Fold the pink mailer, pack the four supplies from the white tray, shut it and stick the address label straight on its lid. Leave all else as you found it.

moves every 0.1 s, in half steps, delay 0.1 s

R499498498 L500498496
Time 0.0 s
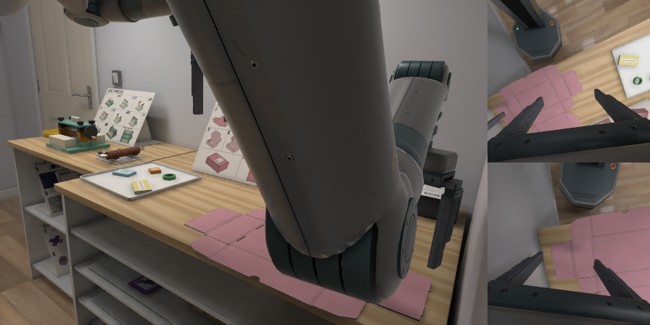C515 R571569378500600500439500579128e526528311 L487526444500600500439500580128e406460469

B500503500
B499511499
R499498498 B498523497
B497535496
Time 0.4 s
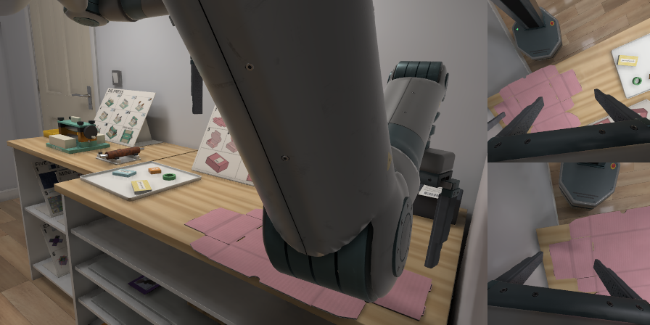C515 R569570380500600500440500580128e523528314 L486525445500600500440500580128e404461473

B497544496
L492500507 B496552495
B496558494
B496562494
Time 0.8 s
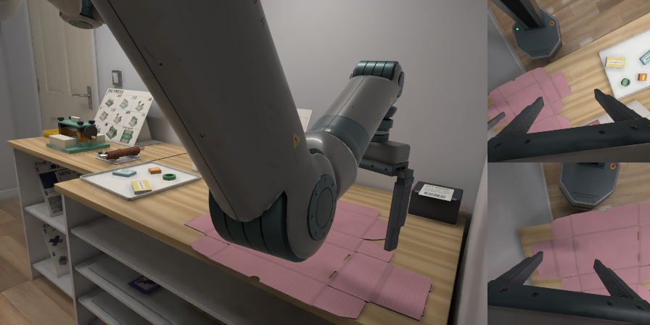C515 R556569394500600500441500581128e509528328 L473526461500600500441500581128e393460489

B496562494
B495561494
B496558494
B496552495
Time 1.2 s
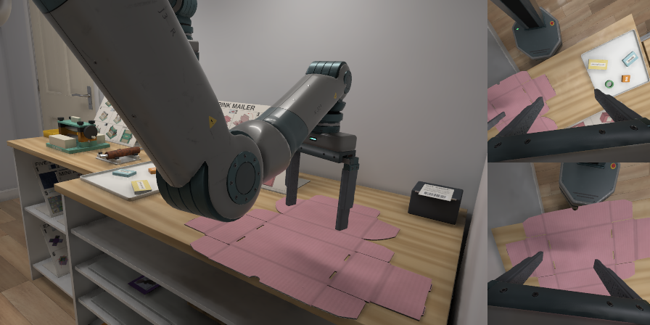C515 R540569412500600500442500582128e493528346 L459526480500600500442500582128e379461509

B497544496
B497534497
B499523497
B499512498
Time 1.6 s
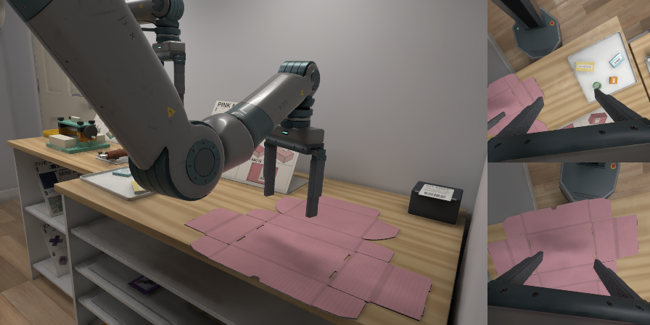C515 R531569422500600499443501582128e483528356 L450526492500600499443501582128e372461521

hold
hold
hold
hold
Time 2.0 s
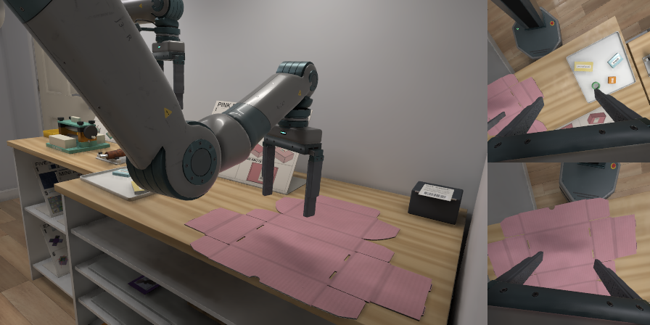C515 R531569422500600500443500582128e482528357 L451525491500600500443500582128e371461521

hold
R497500499 L497500499
R500510496e504510503 L500510496e504514500
R502526495e504524503 L502524495e504528500
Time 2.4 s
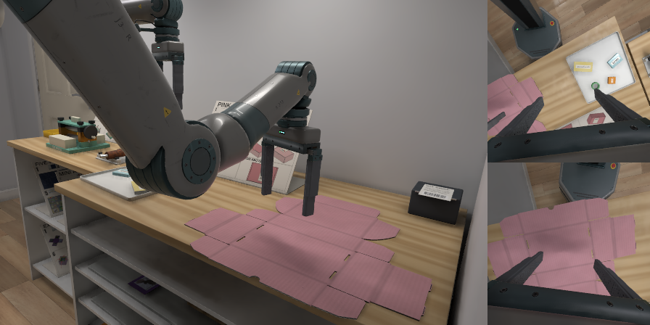C515 R531570422500600500443500582128e482528357 L450526492500600500443500582128e371461522

R502536495e504536503 L502534495e504540500
R501532497e502532504 L501530497e503536501
hold
hold
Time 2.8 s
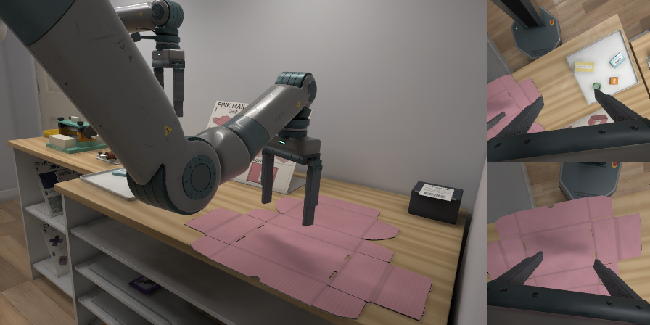C515 R531575422500600500443500582128e482534357 L451531492500600500443500582128e371466522

hold
hold
hold
hold
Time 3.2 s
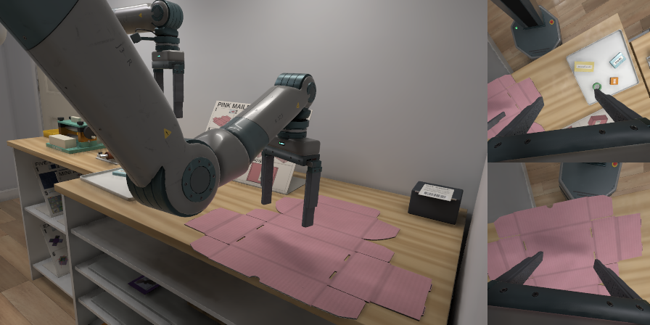C515 R531575422500600500443500582128e482534357 L451531492500600500443500582128e371466521

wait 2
R501496502503498501500
R504492507504494503500e521492497
R509488513506490503500e535488492
R511484517509484504500e550482486
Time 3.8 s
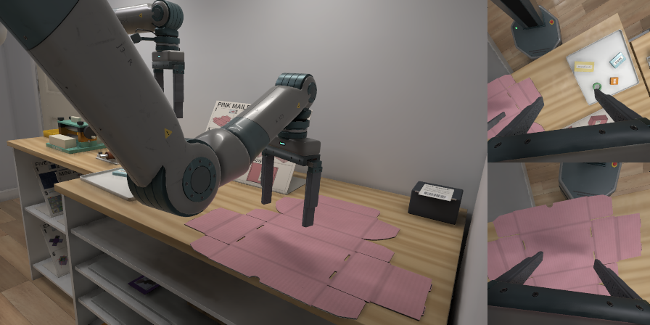C515 R531575423499600501442499581128e485533357 L450531492500600500443500582128e371467522

R513482520510480506500e557476483
R513478520514478508500e567470477
R513472520513476511500e577464474
R513470516515476515500e583458468
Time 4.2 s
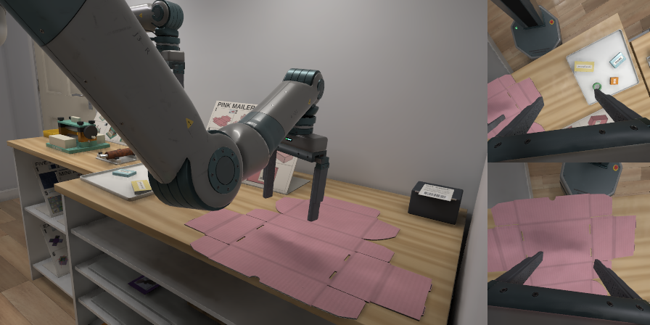C515 R534572427496600506433492574128e495529353 L451531492500600500443500582128e371467522

R512466509514476517500e586452466
R512464500515478519500e588446461
R511460491514480522500e587442459
R509456484513482523500e585438455
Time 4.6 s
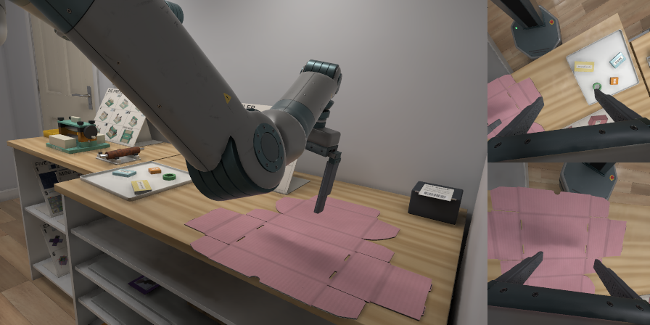C515 R536567429485598513425481563128e509521346 L451531492500600500443500582128e371466522

R509454479512484525500e581436456
R510452472510488526500e576434456
R510452469510492526500e569436455
R510450469509496525500e561438457
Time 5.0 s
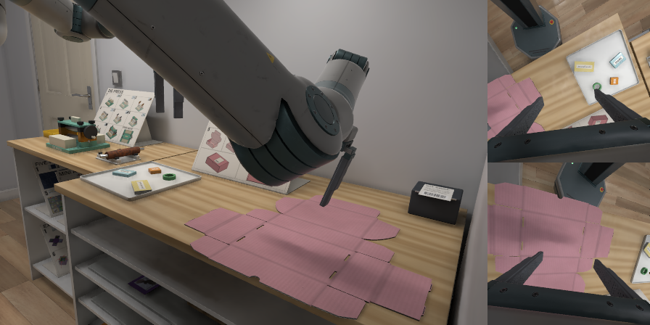C515 R538560426471594517423467555128e521511338 L451531492500600500443500582128e371467522

R510452469508500523500e552444462
R510456472507502521500e542450468
R509462475505502518500e532458475
R507470480505502513500e524468482
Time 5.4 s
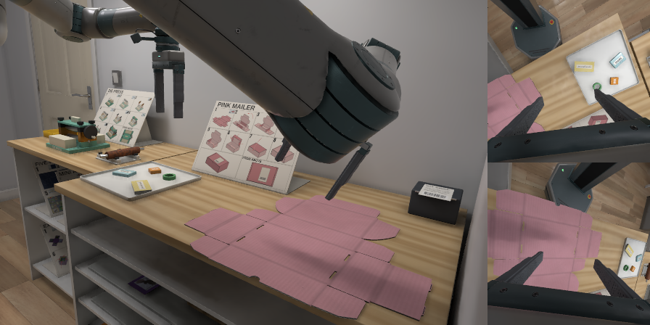C515 R539552421459589520428455553128e529503331 L451531492500600500443500582128e371466522

R506478485503500510500e516478491
Re508488498
hold
hold
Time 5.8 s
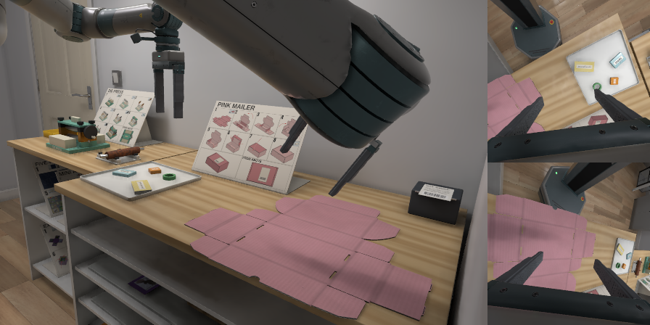C515 R540549419455586522431450552128e531500329 L451531492500600500443500582128e371466522

hold
hold
hold
R497496495
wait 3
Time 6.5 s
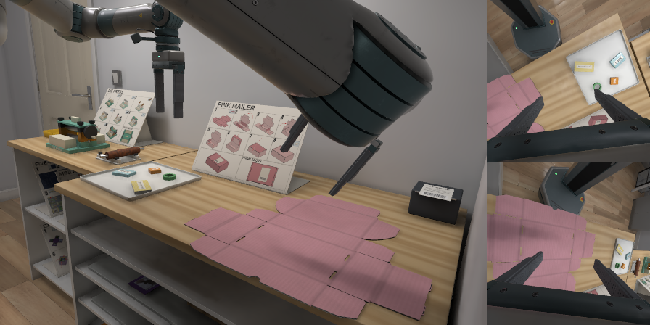C515 R540549419455586522431450552128e531500329 L451531492500600500443500582128e371466522

hold
L500500496
L501500490497500499500
L507502480495498498500
L513504465489496497500
L519508451484494495500e520504498
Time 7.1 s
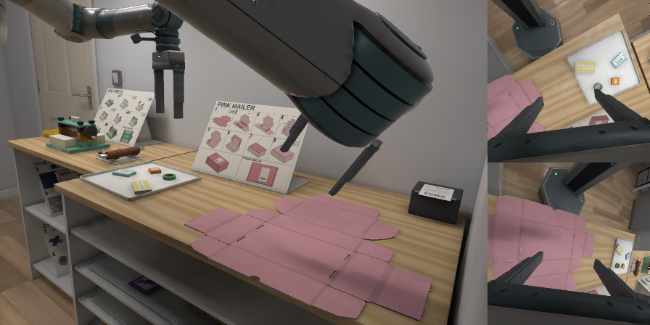C515 R540549419455586522431450552128e531500329 L451532490500600498443502582128e372467521

L526510435477492496500e524508498
L530510422472490495500e526510497
L536508405468486495500e529518495
L540506391461482496500e529520495
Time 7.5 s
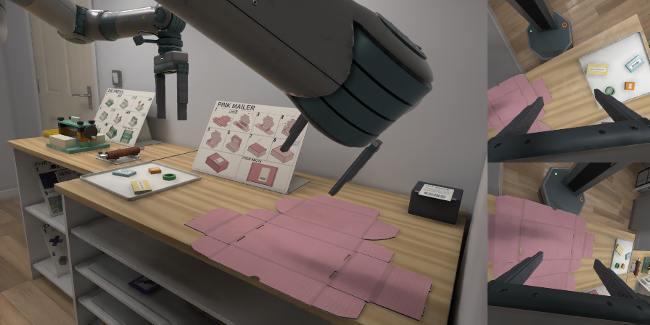C515 R540549419455586522431450552128e531500329 L456534480503599485439514578128e375469521

L544500377455480497500e537520493
L547494367451476497500e539520492
L552484357445472500500e543522490
L557476350441468505500e546526488
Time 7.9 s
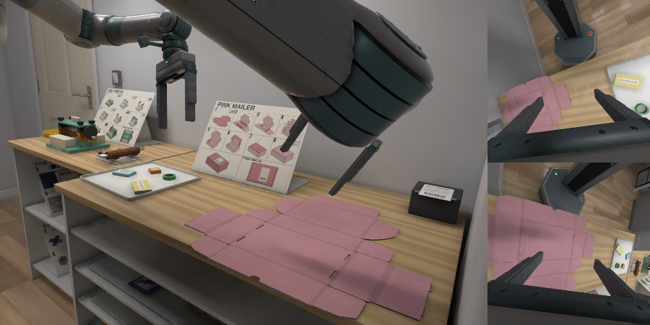C515 R540549419455586522431450552128e531500329 L463534459508592462431533564128e381472520

L561464345437464510500e550528486
L565454345433460514500e551528485
L571442347428454519500e552530483
L576432353425452525500e555534479
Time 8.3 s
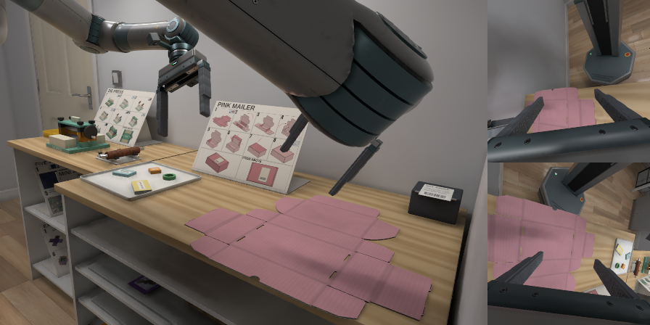C515 R540549419455586522431450552128e531500329 L473528434513574434418545534128e390476517

L584426362424448533500e557538475
L593422375423446538500e558538473
R499498498 L601424389420444546500e559540470
L610428405420440553500e560540467
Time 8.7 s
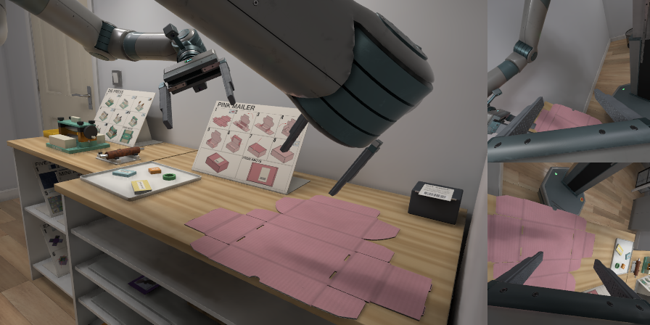C515 R540549419455586522431450552128e531500329 L487517412525544414406533490128e399481513

L615440423421440560500e559542463
L622456440422438566500e560542460
L626476456422438570500e560544456
L627500469423436576500
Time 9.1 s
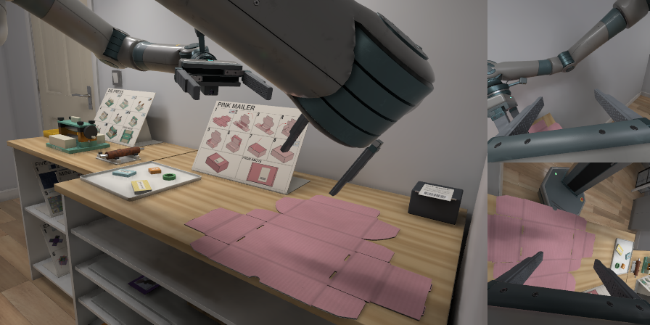C515 R540549419455586522431450552128e531500329 L509507398547514413416479451128e410487507

L623528483428436581500
L615554489431436586500
L605578497434434587500
L596594500434434591500
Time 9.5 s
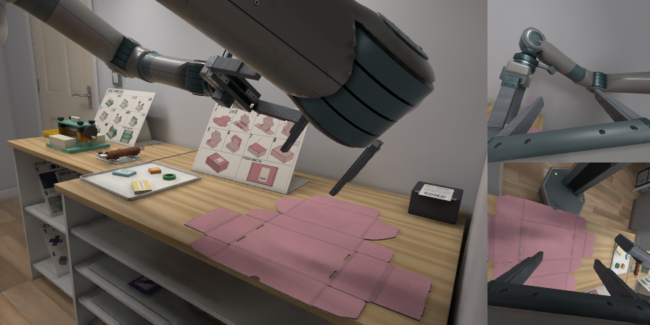C515 R540549419455586522431450552128e531500329 L527512395568510427452431446128e420493499

L588602502435432593500
L578600500433430594500
L569594496430428593500
L553584489430426593500e575516425
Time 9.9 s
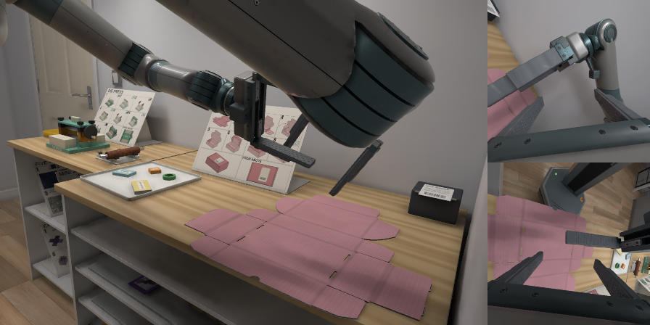C515 R540549418455586522431450552128e531500329 L542528395582527450514405472128e430498489

L535580481434426591500e577508424
L512578473439428588500e575502425
L490578469448430584500e566504425
L467578473459436579500e554506429
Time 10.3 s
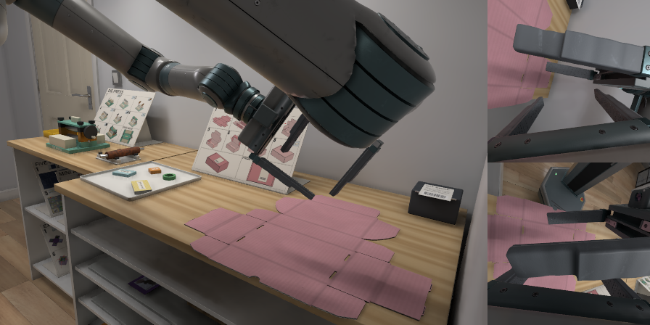C515 R541549418454586522431450552128e531500329 L549542392577555468562425523128e442500476

L446578477473442574500e544508435
L433576487483448569500
L423570490492454564500
L417562495498460558500
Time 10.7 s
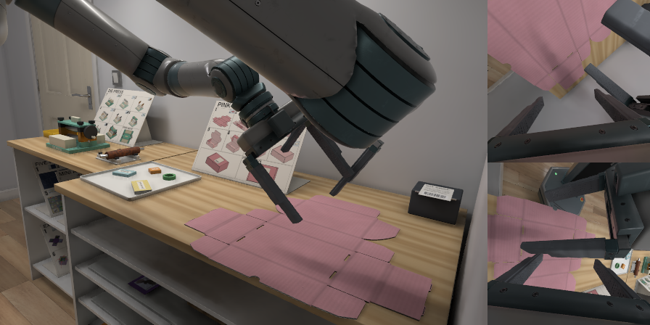C515 R541549418454586522431450552128e531500329 L540555389557580480573462556128e448502466

L415554494500466555500
L413546495503472551500e514516458
L415536494504476545500e510516460
L417526495505478543500e509514463
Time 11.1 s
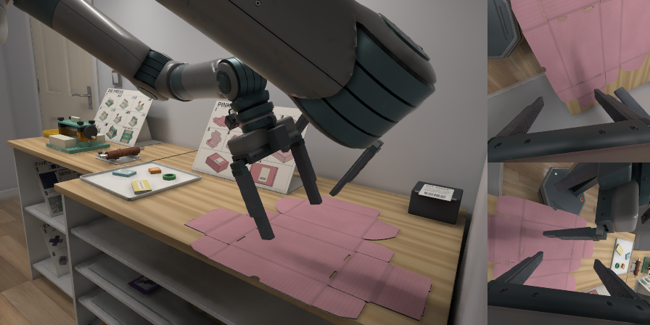C515 R541549418454586522431450552128e531500329 L527565388533594489569484571128e450504459

L424518494505480538500e508510466
L429514496506484536500e508510468
L438508495506488531500
L447504495506490527500
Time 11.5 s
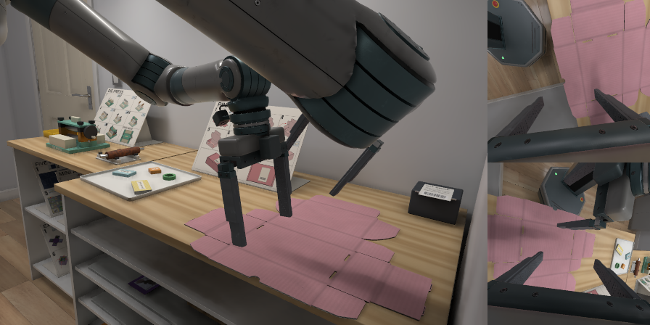C515 R541549418454586522431450552128e531500329 L515568387513599494563496578128e451506454

L454500496504492520500
L464500497504494516500
L472498499502496512500
hold
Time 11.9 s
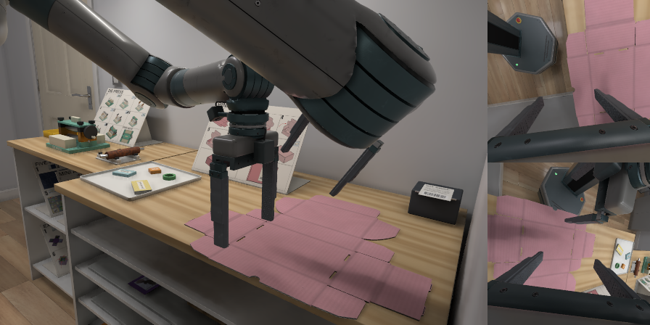C515 R541549418454586522431450552128e531500329 L508569386501600497559501580128e451507452

L488498500
hold
hold
hold
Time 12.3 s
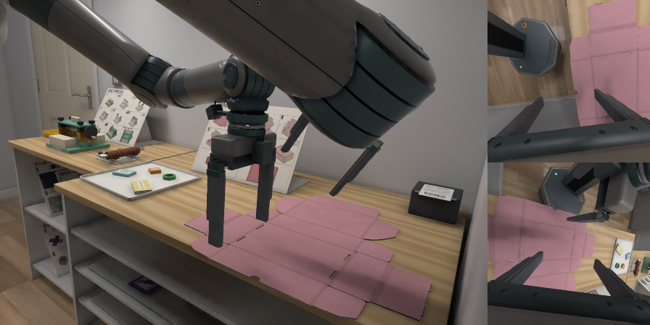C515 R541549418454586522431450552128e531500329 L506569386498600498559503581128e451507452

L498498501
hold
hold
L496496502
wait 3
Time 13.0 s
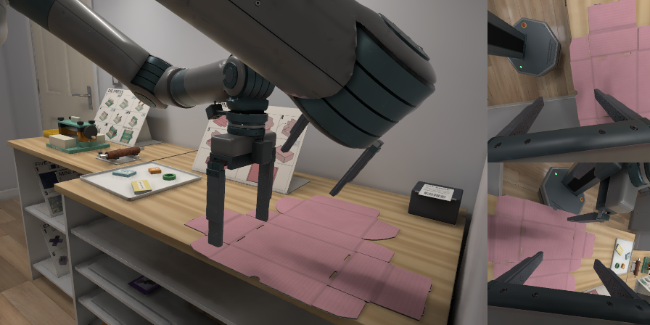C515 R541549418454586522431450552128e531500329 L506568386498600498559503581128e451507452

R497504499500502500460 L497500499500500500460
R497538499500502500460 L497514499500500500460
R496580502500502500460 L497530499500498500460
R495612503500500500460 L496542500502498499460
R495626503500500500460 L496546500502500499460
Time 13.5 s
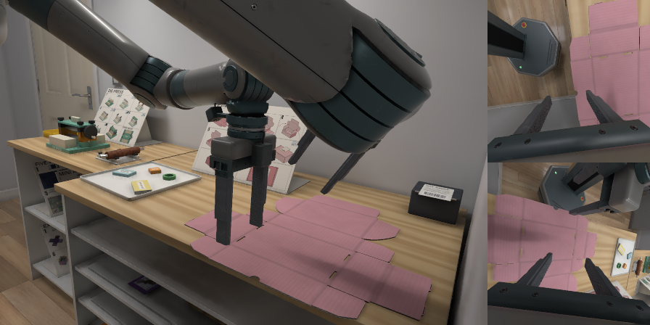C515 R541557418454586522432450553068e528504330 L506572386498600498558503581072e450509451

R496626500501500497460 L496546500502500499460
R496620500501500497460 L497544499500500500460
R497584499501500497487 L496532500500500500483
R497544499
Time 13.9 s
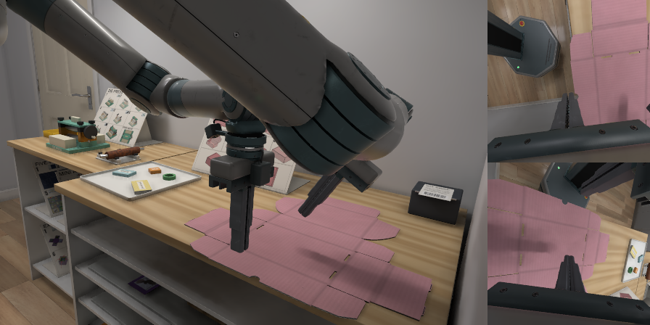C515 R540578419454586523431450552000e523509333 L506579386498600498558502581000e449511449

hold
hold
L498498501
hold
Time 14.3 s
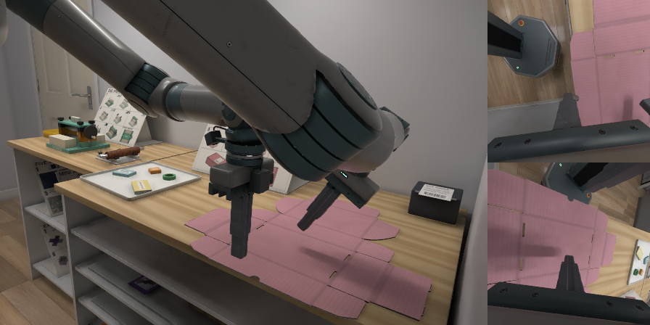C515 R540581419454586523431450552000e523510334 L506581386498600498558502581000e449512449

hold
hold
R496498502
R495496503
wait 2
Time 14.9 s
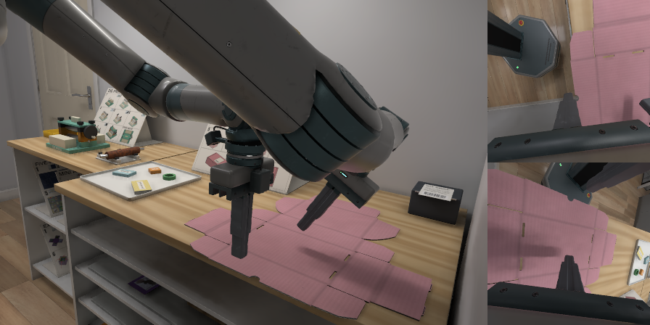C515 R540581419455586523431450552000e523510334 L506581386498600498558502581000e449511449

R496498502
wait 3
R497526499 L497528499
R499552498 L499554498
R497562499 L498566501
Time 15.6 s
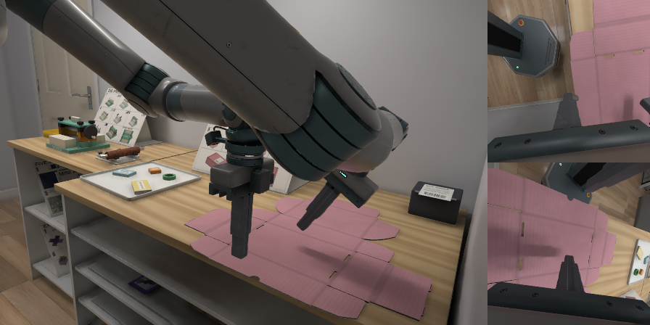C515 R540583419455586523431450552000e522511335 L506583386498600498558502581000e448513448

R498548501 L501556502
R497534499 L500540504
R497526499 L499528503
R497518499 L500516504
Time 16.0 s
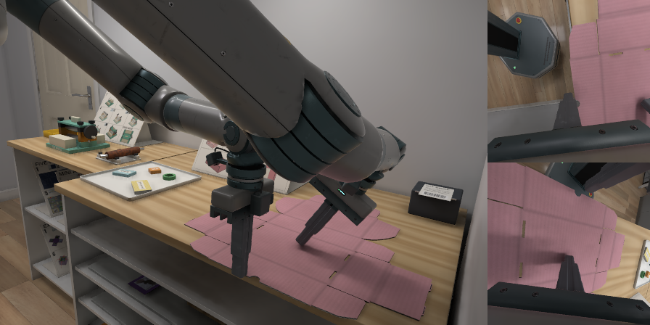C515 R540592419454586523431449552000e520512338 L506593386498600498558503581000e447515446

L500506504
L505502509
L506500511
L506498511
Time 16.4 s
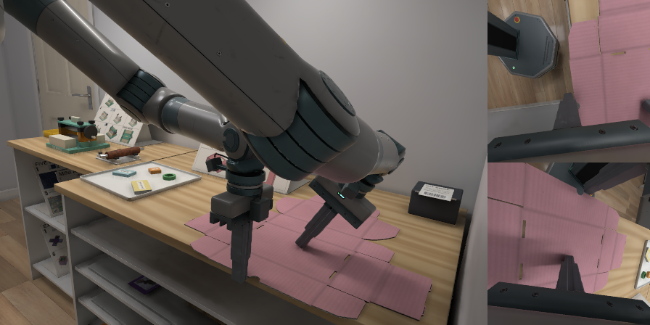C515 R540592419454586523431449552000e520512339 L507594387498600498558502581000e446515446

hold
L502494504
R496510497 L502490504
L502486504
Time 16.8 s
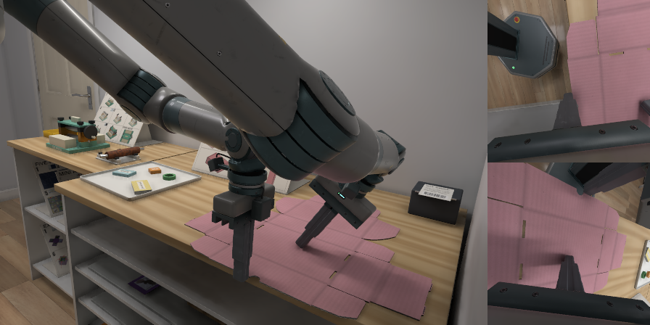C515 R540592419454586523431449552000e520512339 L507594388498600498558503581000e447515446

L502482504
L503478505
L503476505
L504474507
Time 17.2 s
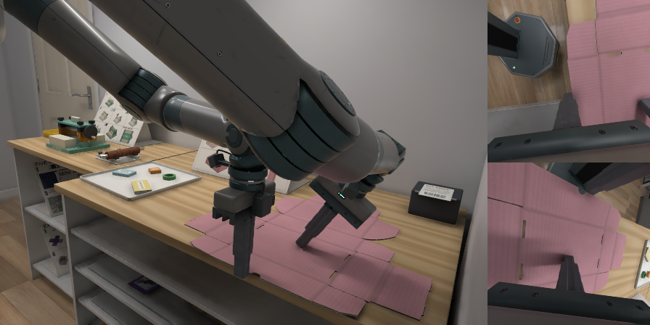C515 R540592419454586523431449552000e520512339 L507591388498600498558503581000e447514447

L505472509
L506470511
L507470512
L509468516
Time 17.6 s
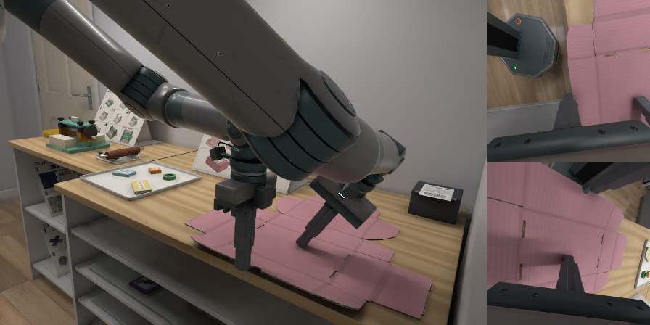C515 R541592419454586523431449552000e520512339 L508588389498600498558503581000e448513448

L510468518
L513468520
L513472520
L509478516
